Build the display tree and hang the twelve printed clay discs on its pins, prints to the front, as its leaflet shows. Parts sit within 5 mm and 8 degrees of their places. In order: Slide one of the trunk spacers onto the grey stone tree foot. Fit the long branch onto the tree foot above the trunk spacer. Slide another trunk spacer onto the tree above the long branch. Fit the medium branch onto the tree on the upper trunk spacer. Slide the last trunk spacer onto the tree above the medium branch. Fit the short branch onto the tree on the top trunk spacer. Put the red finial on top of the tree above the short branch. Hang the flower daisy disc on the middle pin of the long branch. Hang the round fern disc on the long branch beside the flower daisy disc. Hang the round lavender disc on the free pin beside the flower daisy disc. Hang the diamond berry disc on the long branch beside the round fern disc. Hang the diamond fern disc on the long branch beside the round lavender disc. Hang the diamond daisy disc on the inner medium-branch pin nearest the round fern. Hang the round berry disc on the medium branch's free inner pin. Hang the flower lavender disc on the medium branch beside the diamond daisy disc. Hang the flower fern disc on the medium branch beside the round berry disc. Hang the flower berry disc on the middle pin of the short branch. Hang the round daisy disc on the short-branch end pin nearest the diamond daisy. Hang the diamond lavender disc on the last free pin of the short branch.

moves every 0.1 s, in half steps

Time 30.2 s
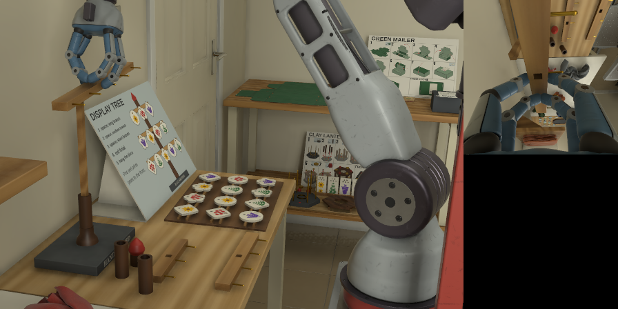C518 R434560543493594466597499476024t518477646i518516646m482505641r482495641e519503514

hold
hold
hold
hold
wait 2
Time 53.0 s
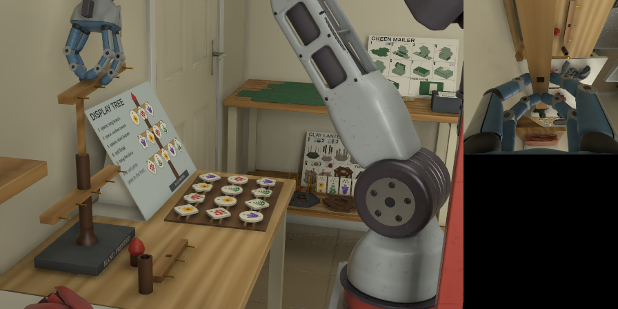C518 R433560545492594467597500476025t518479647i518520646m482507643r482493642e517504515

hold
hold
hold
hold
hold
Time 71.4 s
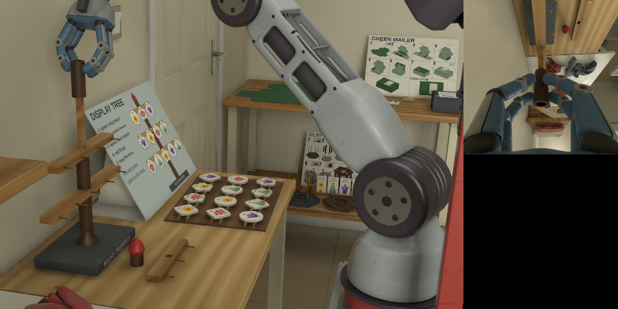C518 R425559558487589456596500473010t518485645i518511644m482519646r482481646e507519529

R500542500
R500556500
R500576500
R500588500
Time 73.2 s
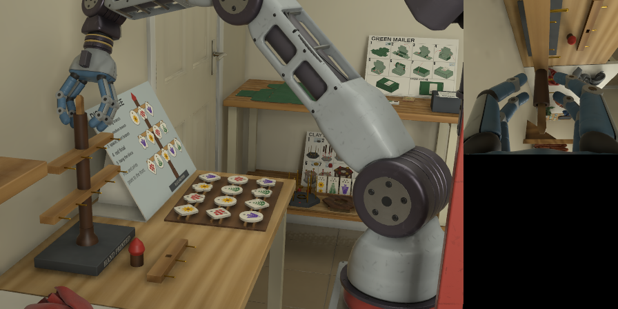C518 R425586558487589456596501473042t518471647i518529647m482529647r482471647e508518529

R513478530
R527470543500504500500
R540476540501506502500
R566498526500508503500
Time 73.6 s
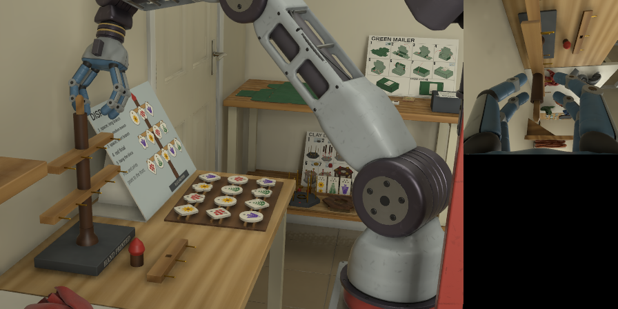C518 R431581566485589457595502470042t518471647i518529647m482529647r482471647e511517532

R585526504497510502500
R593550484496510501500
R589562472498506501500
R579574466498504501500
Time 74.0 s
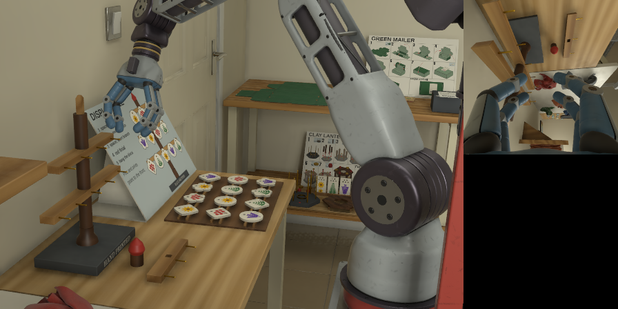C518 R449591563481588456594502465042t518471647i518529647m482529647r482471647e523507528

R573578461
R563584458500502500500
R557586456503500500500
R547590453504498499500
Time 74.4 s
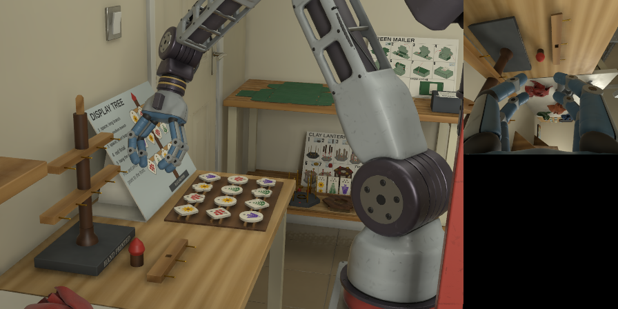C518 R462608554480588456593503464042t518471647i518529647m482529647r482471647e529502524

R540592450503494498500
R531594447505492496500
R524596448506490498500
R514592448506488498500
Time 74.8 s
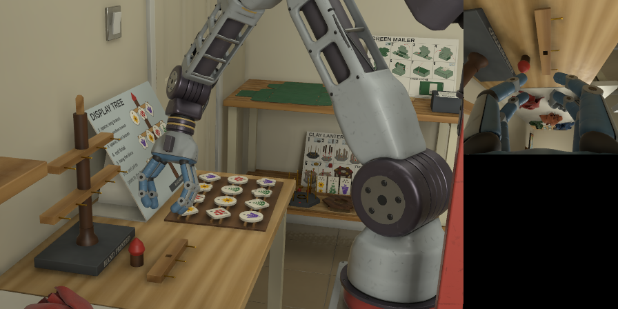C518 R468628543484589458595503469042t518471647i518529647m482529647r482471647e527503524

R506588454505488496500
R499572466502490496500
R499552481499494496500
R500526493498498497500
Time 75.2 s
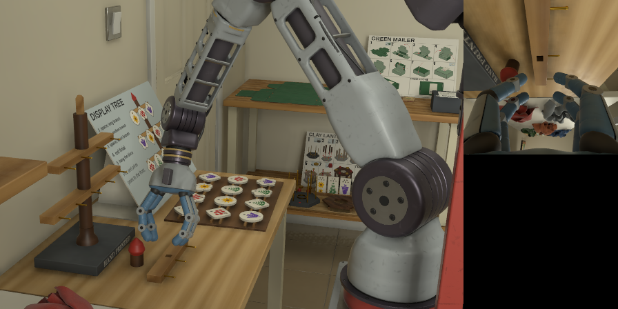C518 R469641537489590458597500475042t518471647i518529647m482529647r482471647e519508526

R499510498
hold
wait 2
R501518502t500502500i500498500m500498500r500502500
R503534500t500503499i500496499m500495499r500505499
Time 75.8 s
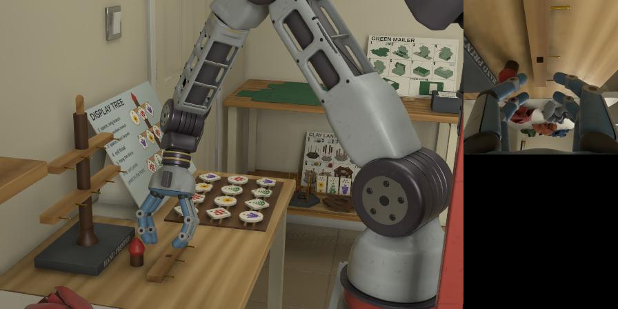C518 R469642537489590457597500475041t518471647i518528647m482529647r482471647e518510527

R503542500t500507498i500489497m500489497r500511497
R503534500t500501500i500499500m500499500r500501500
R507524500t500498501i500503501m500503501r500497501
R512516496t500499501i500502501m500501501r500498501
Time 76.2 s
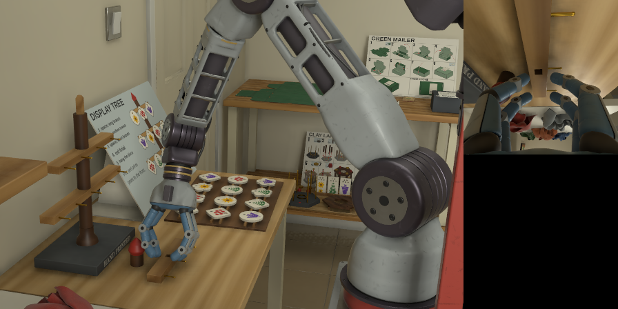C518 R469649537489590457597500475034t518474646i518524646m482524646r482475646e515513530

R512510496t500504501i500496501m500496501r500504501
R510512497t501500500i500496500r500504500
Rt500499500i500495500m500495500r500505500
R503504500t500502500i500499500m500498500r500501500
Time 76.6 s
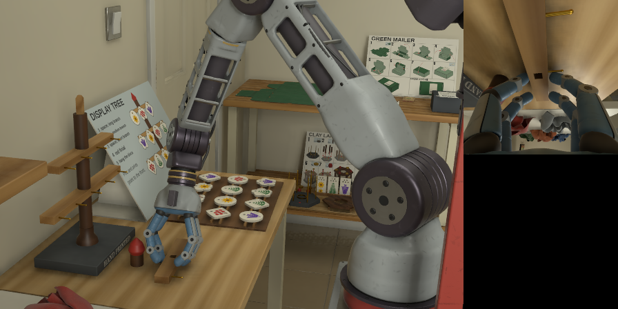C518 R471651537489590457597500475031t519474647i518521647m482521647r482479647e515514531

Rt500511498i500490497m500489497r500510497
Rt500520493i500477490m500477489r500523490
Rt500527488i500464481m500466481r500534482
Rt500525488m500476485r500525486
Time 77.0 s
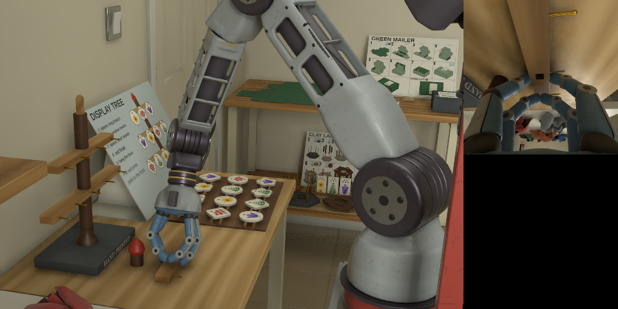C518 R472652537489590457597500475024t519480646i518519646m482505640r482494641e515514531

Rt500524490i500466484m500483491r500518491
Rt500522491i500469486m500485493r500515493
Rt500520492i500471487m500487494r500513494
R500488500t500518493i500473488m500489495r500511495
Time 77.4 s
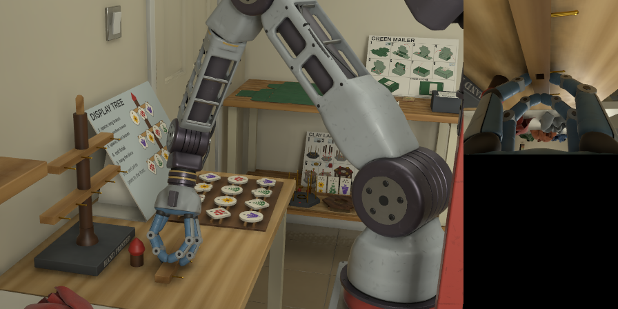C518 R472652537489590457597500475024t519480646i518520646m482505641r482494641e515514531

R500470500t500517494i500474490m500490496r500510496
R501446502501500502500t500516494i500476490m500491496r500509496
R502426506504502505500m500492496r500508496
R500408510504504505500t500515495i500478492m500493497r500507497
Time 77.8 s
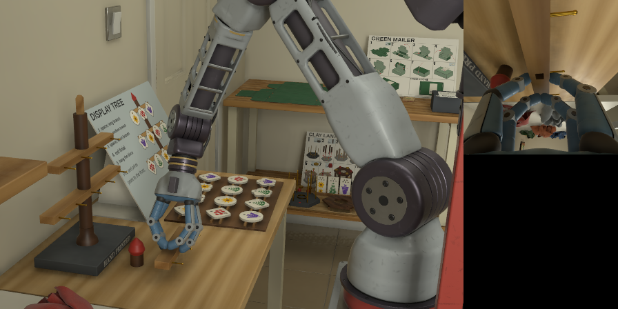C518 R472642537488590458597502475024t519479646i518519646m482505642r482494642e520508527

R491394512500506503500t500514495i500480492m500494497r500506497
R478388511i500480493m500495498r500505498
R468386507496502501500t500513496i500481493m500496498r500504498
R457390499496498498500i500482493
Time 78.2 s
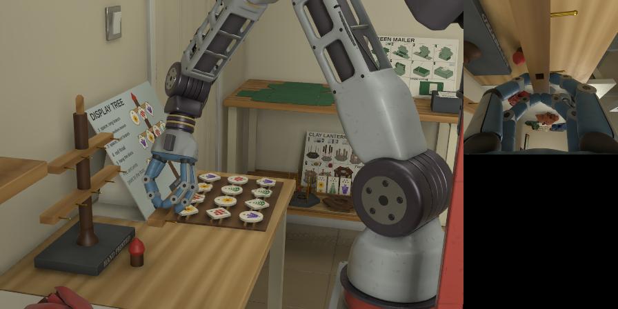C518 R468620539485590458596503472024t519479646i518520646m482506642r482493642e529500519

R453392497498496497500t500512496m500497498r500503498
R448392496499496496500i500483494m500497499r500503499
R446392495499496496500t500511496i500484494m500498499r500502499
R442396496501496494500
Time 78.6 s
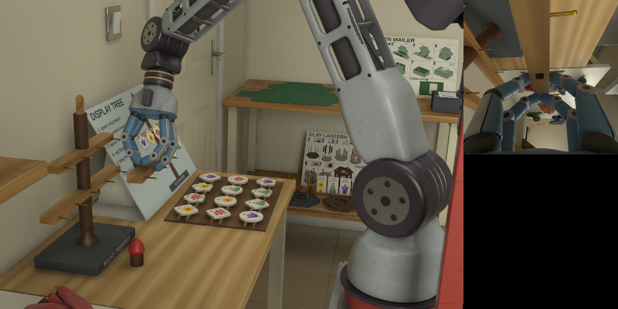C518 R458598539489590457597500474025t519479647i518520646m482506642r482493642e530497513

R440398497504496495500
R438398501504496495500
R437398502505496494500
R434406509506498495500
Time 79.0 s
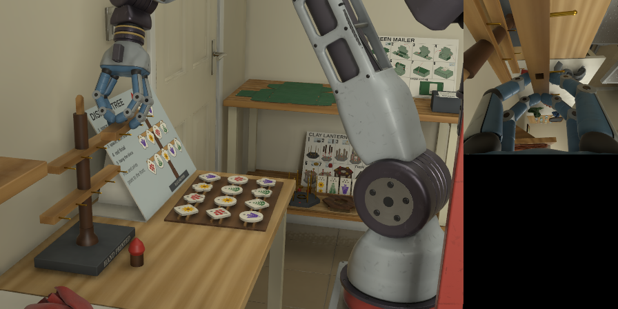C518 R446577539494591460597497477025t519479647i518520646m482506642r482493642e526499512

R432412516508502497500
R440426520508502501500
R456444518508502504500
R476466511505500506500
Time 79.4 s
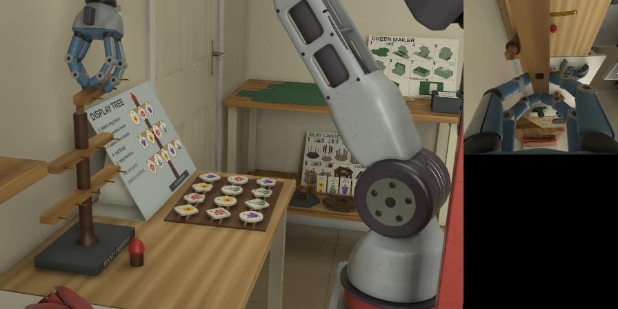C518 R434562542494594466597498476025t519479647i518520646m482506642r482493642e518503514

R489486506
R497498502501500502500
hold
hold
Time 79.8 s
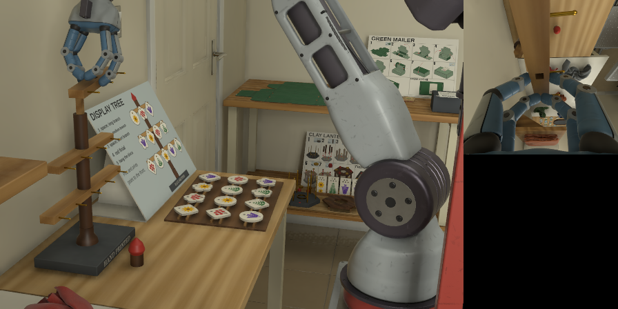C518 R432560543492594467597500476025t519479647i518520646m482506642r482493642e518504514

hold
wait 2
R488500507498500501500
R475500516497502502500
R463504525496504501500
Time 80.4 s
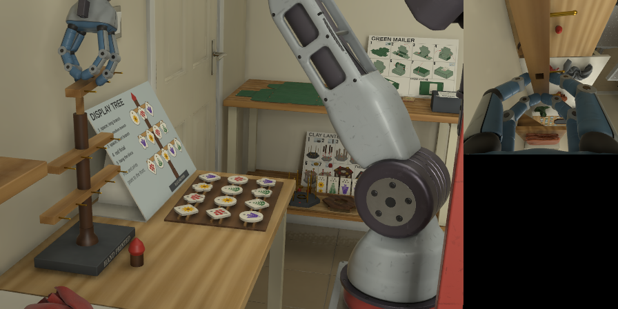C518 R430560544491594466597500476025t519479647i518520646m482506642r482493642e516506516

R463506525494504502500
R468520521491504504500
R480528517488506504500
R492528509
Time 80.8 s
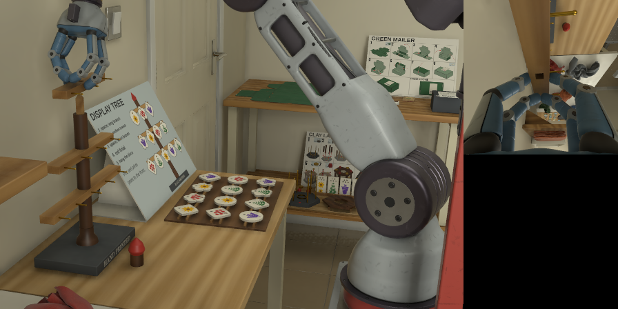C518 R424563549488591461596500473025t519479647i518520646m482506642r482493642e510512521

R497524502
R499518498
R500520500i501484494
R500522500i501484494
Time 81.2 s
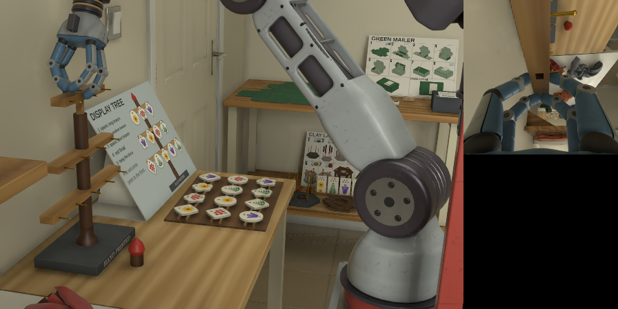C518 R423568549488591460596500472025t519479647i518520646m482506642r482493642e510513522

R500522500i501483494
R500524500i501483494
R500522500i501483494
R500522500i501483494
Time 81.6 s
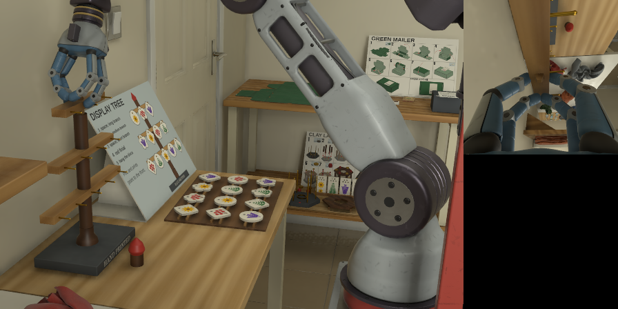C518 R423572549488591460596500472025t519479647i518520646m482506642r482493642e510513522

R500522500t500509497i501487495
R500514500t500503499i500495499m500499500r500501500
Rt500499500i500501500m500501500r500499500
hold
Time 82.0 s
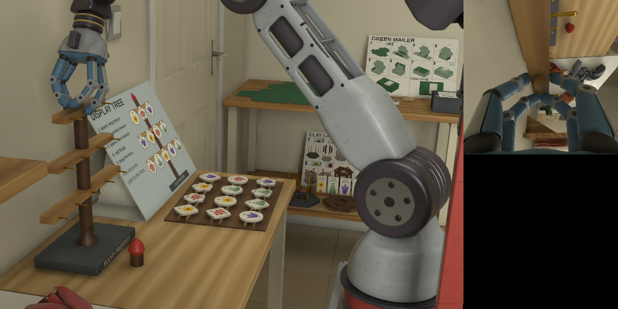C518 R423575549488591460596500472028t519477647i518521647m482507642r482492643e510513522

Rt500499500i500501500m500501500r500499500
Rm500501500r500499500
Rt500497500i500503500m500503500r500497500
Rt500494500i500506500m500511502r500489502
Rt500493500i500507500m500517503r500484503
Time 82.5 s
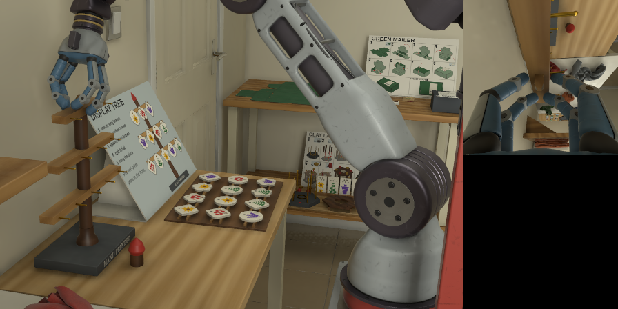C518 R423575549488591460596500472037t519472647i518525647m482514643r482485644e510513522

Rt500496500m500516503r500485503
Rt499500500m500511502r500490502
Rt500501500m500506501r500494501
hold
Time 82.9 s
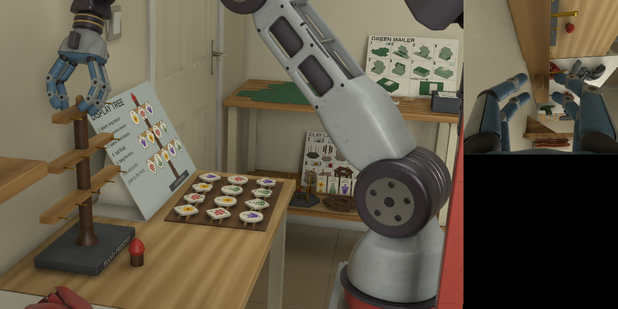C518 R423575549488591460596500472042t519471647i518529647m482527646r482472646e510513522

Rm500502501
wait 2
R503486515
R509472528501500502500t500499500i500501500m500502500r500498501
R513456540505500506500t500496500i500504500m500504500r500495501
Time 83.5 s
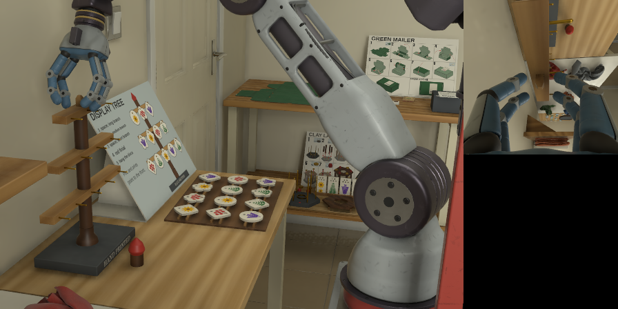C518 R424573551488591460596501472043t519470647i518529647m482529647r482471646e510513523

R517446540510498507500i500504500r500496500
R518448514516488508500
R515464484520478507500i500501500
R513478463522472506500
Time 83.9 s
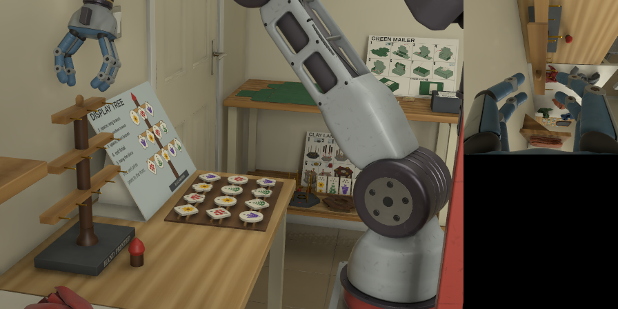C518 R427563555485593468598509480050t519467647i518533647m482532647r482467647e514509521

R511490462521468505500
R511498462522466503500
R511502462521466502500
R511504462520466500500
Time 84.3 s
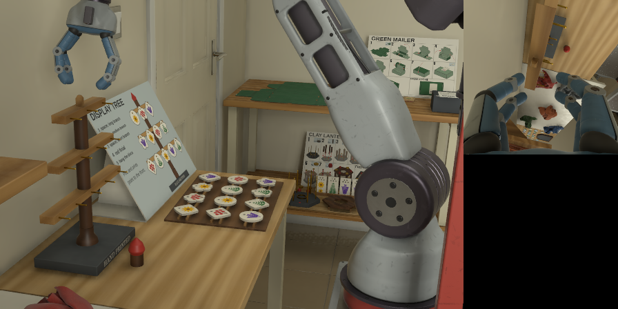C518 R430562547488597479599513504050t519467647i518533647m482533647r482467647e518503512

R511508464520464500500
R511508464520464500500
R511510467517464500500
R511512467516464498500
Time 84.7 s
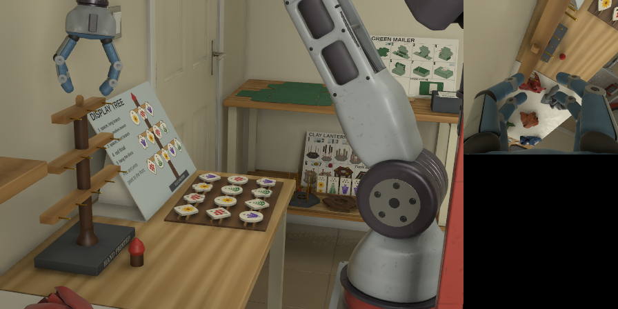C518 R432564541492599490595511530050t519467647i518533647m482533647r482467647e522499505

R513514468518464497500
R515516469518464497500
R514518472516464495500
R514520475516464495500
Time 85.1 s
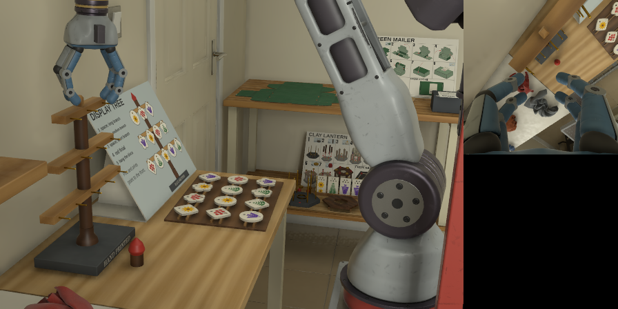C518 R435568535496600500584504554050t519467647i518533647m482533647r482467647e525496500

R515520477516464495500
R517522480514464495500
R517524483514464492500
R518526484514464492500
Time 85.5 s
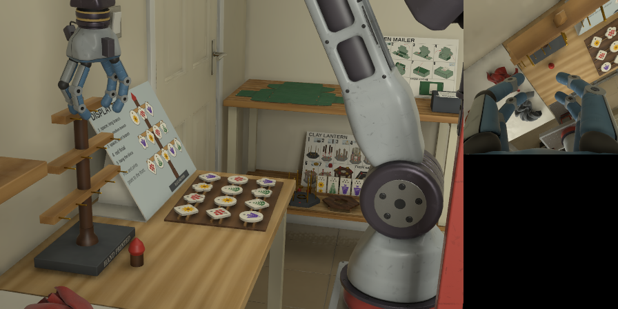C518 R438572531498600510567494574050t519467647i518533647m482533647r482467647e528494495

R517528485514464492500
R517528490514464492500
R517528493513464490500
R518530497512464489500
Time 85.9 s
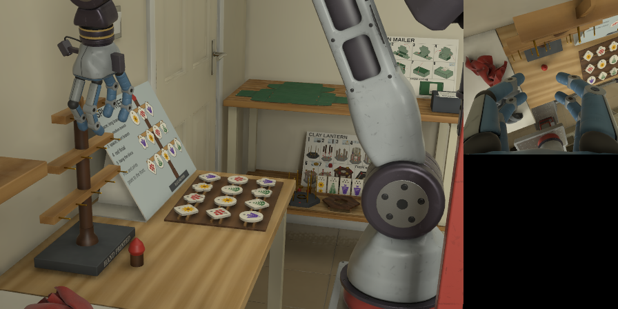C518 R442578529500598519546483587050t519467647i518533647m482533647r482467647e530493493

R514532499512464489500
R516532501512464489500
R514532502512464489500
R514532505512464489500
